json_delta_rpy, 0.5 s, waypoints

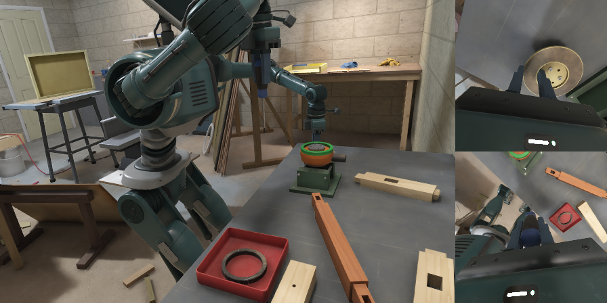R 312 -60 1128, 0 0 -100, 72 -69 0, 28. L 441 306 807, 0 2 -100, 23 -97 -2, 29. Base. Camera 468 -843 1227, -31 89 -34, 95 29 -10

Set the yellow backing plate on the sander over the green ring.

{"right": {"position": {"x": -0.2, "y": -0.3, "z": 0.0}, "grip": 0.00}, "left": {"position": {"x": -0.8, "y": -31.6, "z": 100.0}, "rotation": {"roll": -4.6, "pitch": -1.6, "yaw": 3.9}, "grip": 0.00}, "base": {"forward": 0.0, "left": -0.3, "turn_left": 0.0}}
